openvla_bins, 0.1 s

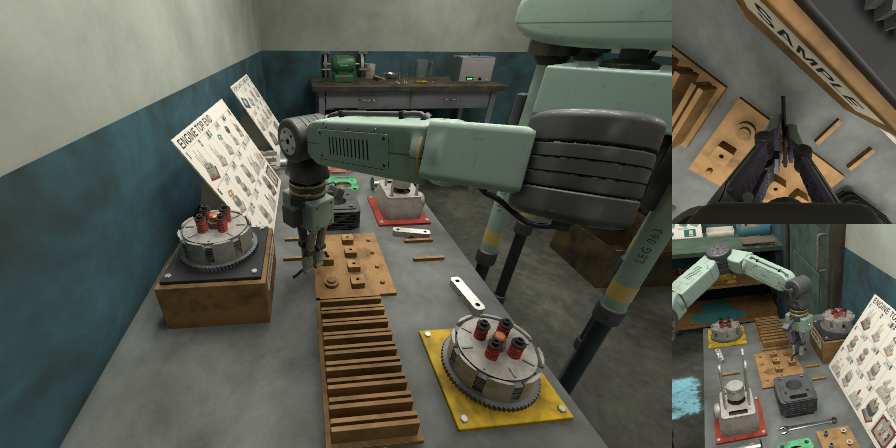R -52 73 641, -1 86 51, -71 -37 60, 6. Base. Camera 431, 1 -86 -51

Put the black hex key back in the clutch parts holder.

128 128 128 128 128 128 0 128 128 128
